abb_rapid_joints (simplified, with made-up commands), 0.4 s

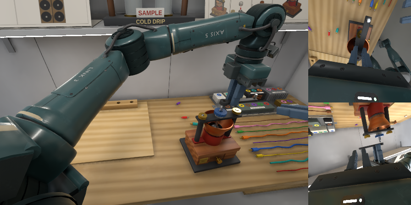R joints 81 48 -78 96 -61 34 -37, 560 -63 1009, 36 86 -37, -92 39 1, 14. L joints 103 15 -86 68 -82 101 8, 536 63 1007, 0 0 -100, -72 -70 0, 13. Torso joints 310. Base. Head 35 35. Camera 102 50 1255, 67 46 -58, 57 -82 0
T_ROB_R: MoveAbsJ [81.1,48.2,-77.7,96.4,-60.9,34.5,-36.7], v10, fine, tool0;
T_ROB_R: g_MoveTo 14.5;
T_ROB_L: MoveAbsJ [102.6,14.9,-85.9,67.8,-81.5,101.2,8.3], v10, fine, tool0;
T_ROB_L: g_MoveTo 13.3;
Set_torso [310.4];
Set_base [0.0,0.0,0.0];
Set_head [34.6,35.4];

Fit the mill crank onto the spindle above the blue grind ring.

T_ROB_L: MoveAbsJ [101.8,15.5,-86.2,68.8,-82.0,100.4,8.6], v30, fine, tool0;
T_ROB_L: g_MoveTo 0.0;
Set_base [0.0,0.1,0.0];
